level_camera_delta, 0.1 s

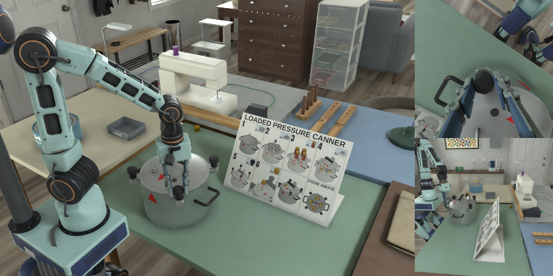R -120 737 890, 0 100 0, -97 0 -22, 34. Base. Camera 1692, -2 53 85, 100 4 0

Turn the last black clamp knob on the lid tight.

R500500502501554500490 B500500500
